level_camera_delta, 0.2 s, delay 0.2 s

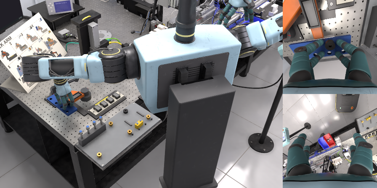R 396 683 1221, 0 100 0, -95 0 -30, 112, tips 19 -66 131, 19 66 131, -19 66 131, -19 -66 131. L -371 1068 1131, 0 100 -1, 61 -1 -79, 30, tips 19 23 131, 19 -23 131, -19 -22 131, -19 23 131. Base. Camera 1180, 0 67 75, 100 0 0

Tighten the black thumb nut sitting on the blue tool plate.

R500500500500500500500 L511500500500380501501t500501500i500500500m500500500r500500500 B500500500
